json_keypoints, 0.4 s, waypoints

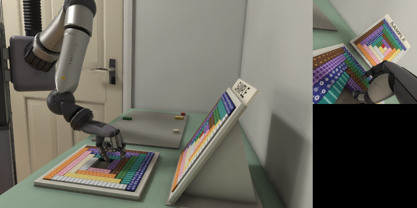R 209 -571 35, 22 -17 -96, 75 -61 27, 17, tips 13 19 104, 13 61 106, 5 36 62, -9 34 55. Base. Camera 18 -1165 302, 46 87 -19, 89 -46 3
{"arm": {"points": [183.4, -551.0, 150.5, 195.3, -559.6, 29.9, 223.2, -582.4, 40.1], "thumb": [12.8, 18.6, 104.3], "index": [12.6, 61.0, 105.6], "middle": [5.2, 36.2, 62.4], "ring": [-8.8, 34.1, 55.3]}, "base": [0.0, 0.0, 0.000]}

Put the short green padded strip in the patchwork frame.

{"arm": {"points": [269.0, -441.5, 167.4, 272.5, -447.4, 46.1, 309.0, -454.8, 53.5], "thumb": [12.9, 17.8, 104.2], "index": [12.6, 60.7, 105.5], "middle": [5.2, 36.3, 62.6], "ring": [-8.8, 34.2, 55.4]}}
